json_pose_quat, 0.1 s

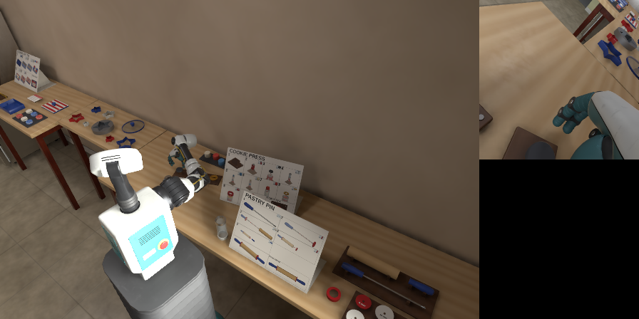R 536 -512 78, 0 0 -100, 93 37 0, 61, tips 15 9 124, 24 85 125, 6 85 125, -10 40 66, -21 39 59. Base. Camera -870 242 1380, 57 -51 -64, -70 -71 -6
{"arm": {"position": [0.536, -0.512, 0.078], "rotation": [0.001, -0.561, -0.827, -0.001], "gripper": 0.061, "thumb": [0.015, 0.009, 0.124], "index": [0.024, 0.085, 0.125], "middle": [0.006, 0.085, 0.125], "ring": [-0.010, 0.040, 0.066], "little": [-0.021, 0.039, 0.059]}, "base": [0.000, 0.000, 0.000]}

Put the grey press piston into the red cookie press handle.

{"arm": {"position": [0.534, -0.513, 0.060], "gripper": 0.060, "middle": [0.006, 0.084, 0.125]}}
